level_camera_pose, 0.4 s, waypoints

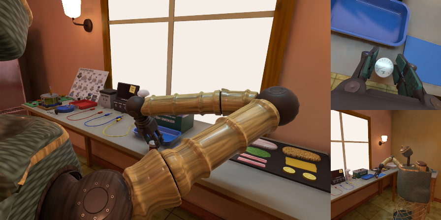R -37 425 847, 30 85 44, 82 0 -57, 44. Camera 1335, 1 31 95, 100 -3 0
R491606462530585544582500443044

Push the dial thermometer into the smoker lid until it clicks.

R492593468530585544582500443038
